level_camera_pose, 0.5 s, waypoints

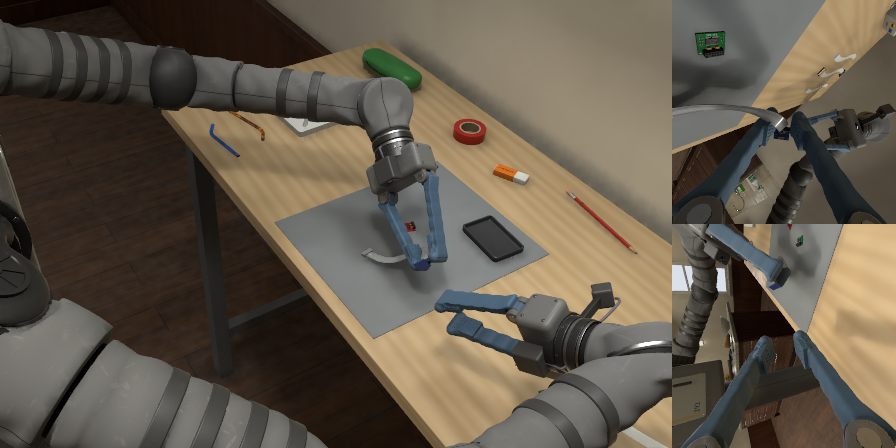R 170 701 637, -66 41 63, 45 89 -11, 26. L 150 729 770, 26 50 -83, 66 -72 -22, 17. Camera 799, 2 66 75, 100 -3 0
R542675409434541563545589489026 L538682443526550417566428478017

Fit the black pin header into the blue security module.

L541679454519560422514420442009
